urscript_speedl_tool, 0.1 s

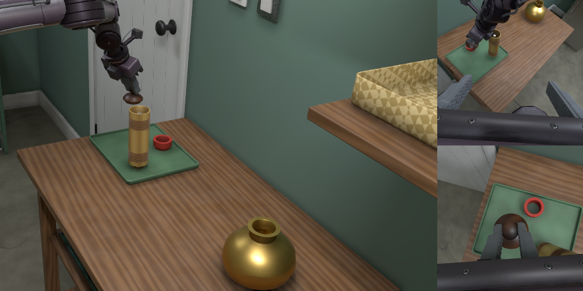R -196 628 1464, 28 88 39, 82 0 -58, 22. L -505 369 1422, 66 68 -31, -31 -13 -94, 110. Base. Camera 837, 5 48 88, 100 -10 0

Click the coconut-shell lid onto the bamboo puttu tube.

speedl(in_tool([-0.038, 0.079, -0.192, -0.02, -0.03, 0.15]), a=5) # right
rq_move(255) # right
speedl(in_tool([0.000, 0.000, 0.000, 0.00, 0.00, 0.00]), a=5) # left
rq_move(0) # left
set_base([0.000, 0.000, 0.00])
